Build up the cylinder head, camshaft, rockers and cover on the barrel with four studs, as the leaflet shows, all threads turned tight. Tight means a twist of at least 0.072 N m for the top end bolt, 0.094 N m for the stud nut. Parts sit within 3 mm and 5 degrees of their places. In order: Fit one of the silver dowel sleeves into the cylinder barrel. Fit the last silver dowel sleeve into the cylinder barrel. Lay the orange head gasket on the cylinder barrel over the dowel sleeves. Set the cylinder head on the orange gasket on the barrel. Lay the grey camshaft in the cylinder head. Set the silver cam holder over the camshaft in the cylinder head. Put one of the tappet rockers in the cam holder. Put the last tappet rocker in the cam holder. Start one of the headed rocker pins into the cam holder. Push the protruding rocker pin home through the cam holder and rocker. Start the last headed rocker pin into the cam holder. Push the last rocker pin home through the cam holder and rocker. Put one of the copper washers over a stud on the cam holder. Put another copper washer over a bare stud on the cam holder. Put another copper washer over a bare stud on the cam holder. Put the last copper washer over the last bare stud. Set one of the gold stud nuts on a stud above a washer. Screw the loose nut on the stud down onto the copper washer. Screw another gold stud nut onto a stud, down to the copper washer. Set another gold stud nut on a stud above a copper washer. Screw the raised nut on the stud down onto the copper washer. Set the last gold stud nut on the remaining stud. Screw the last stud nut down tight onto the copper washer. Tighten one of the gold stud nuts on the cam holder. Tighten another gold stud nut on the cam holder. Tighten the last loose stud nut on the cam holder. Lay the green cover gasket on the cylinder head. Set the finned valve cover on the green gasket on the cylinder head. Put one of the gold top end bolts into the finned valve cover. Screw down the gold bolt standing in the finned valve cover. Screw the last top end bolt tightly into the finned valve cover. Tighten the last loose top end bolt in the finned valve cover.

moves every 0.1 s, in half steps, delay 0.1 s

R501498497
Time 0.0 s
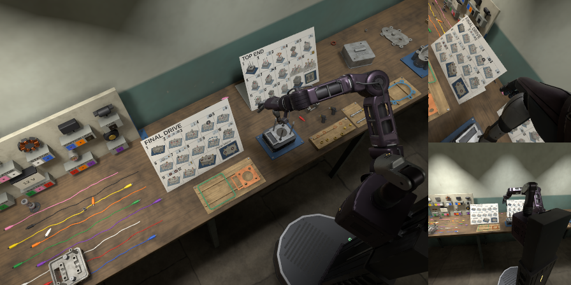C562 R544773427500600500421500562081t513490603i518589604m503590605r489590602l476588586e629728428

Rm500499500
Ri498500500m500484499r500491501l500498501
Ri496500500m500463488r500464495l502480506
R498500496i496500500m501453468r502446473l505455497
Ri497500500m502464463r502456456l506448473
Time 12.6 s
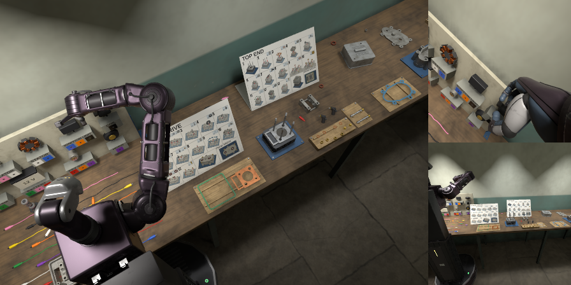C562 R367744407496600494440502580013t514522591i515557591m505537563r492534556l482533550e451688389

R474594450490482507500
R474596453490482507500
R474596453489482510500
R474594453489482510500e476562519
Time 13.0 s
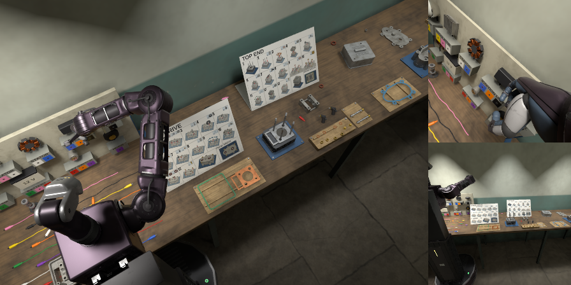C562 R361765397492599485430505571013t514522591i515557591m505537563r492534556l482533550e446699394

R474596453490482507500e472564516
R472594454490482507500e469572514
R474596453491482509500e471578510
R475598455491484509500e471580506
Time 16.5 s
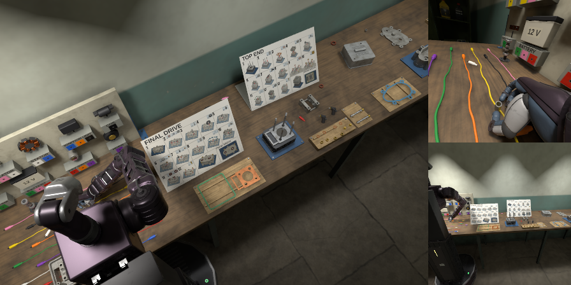C562 R336851356486587452404499527013t514522591i515557591m505537563r492534556l482533550e410766378

Rt500505500i500495500
Ri500495500
Ri500495500
Rt500501500i501495500
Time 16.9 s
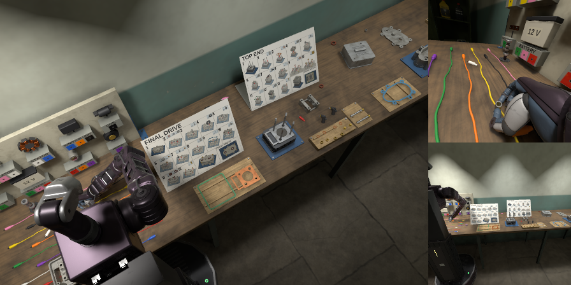C562 R336851356486587452404499527005t514527591i515551592m505536563r492534556l482533550e410766378

Rt500498499i500499499
Rt501502498i501498498m500500498r500500498l500500499
Rt501503497i501497497m500500497l500500498
Rt501505498i501496498r500500497
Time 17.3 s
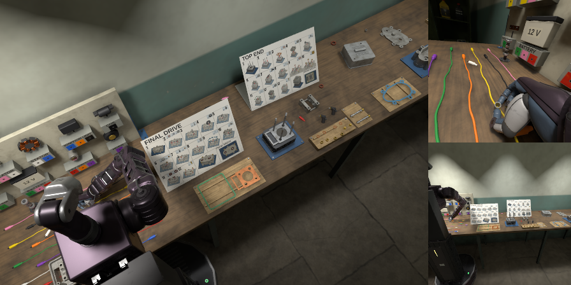C562 R336851356486587452404499527004t514526590i515548591m505537563r492534556l482533550e410766378

Ri500496499m500500497l501500498
Rm500500497r500500498l501501498
Rt500505498i500495498r500500498
Rt500506498i501495498m500500497r500500498l500500498
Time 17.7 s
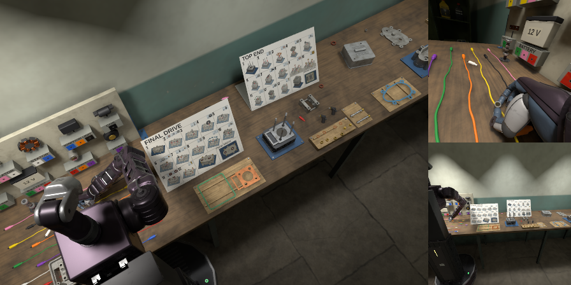C562 R336851356486587452404499527003t515527590i515548591m505537559r492534553l482533547e410766378

Rr500500498l500500498
Ri501494497m500500497r500500498
Rt501506498r500500498l500500498
Rm500500498r500501498l500501498
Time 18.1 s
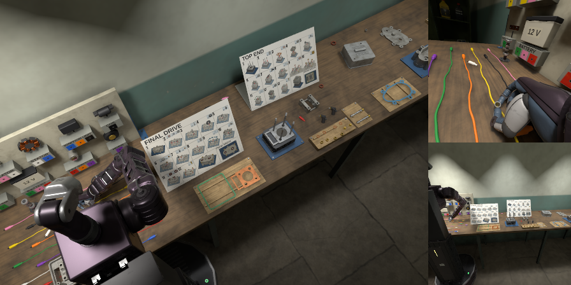C562 R336851356486587452404499527002t514527590i515548592m505537555r492533550l482534545e410766378

Rm500501498
Rt501507497r500501499
Ri501493497r500501499
hold
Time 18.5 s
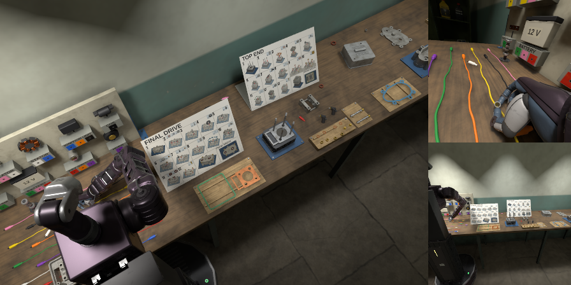C562 R336851356486587452404499527003t514527590i515548592m505537553r492534548l482535543e410766378

R501494497
R504470500
R512446505
R540436516500502500500
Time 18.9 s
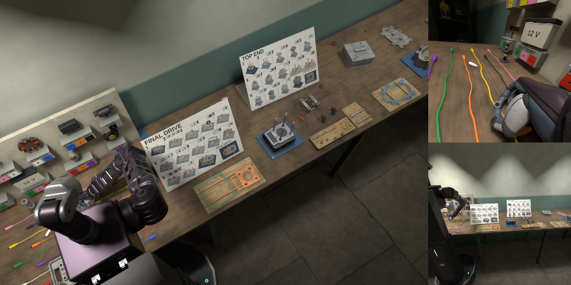C562 R336848356486587452404499527003t514527590i515547592m505538553r492535548l482535543e412765380

R566438524499504498500i501493496r499501499
R581440531500506500500
R583444531500506500500
R582446532497504499500e583446531
